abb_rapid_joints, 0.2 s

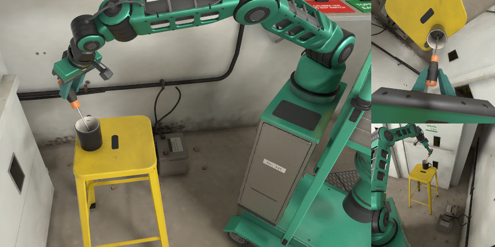R joints -69 57 -37 59 -11 49 -118, 862 565 856, 50 0 -87, 1 100 0, 33. Camera 157 1019 1452, 38 -63 -68, -83 -56 6
MoveAbsJ [-68.8,56.7,-37.2,58.8,-10.5,49.4,-118.5], vmax, fine, tool0;
g_MoveTo 32.7;

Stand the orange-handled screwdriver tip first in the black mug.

MoveAbsJ [-70.1,57.7,-37.4,61.8,-9.8,46.2,-117.9], vmax, fine, tool0;
g_MoveTo 22.8;
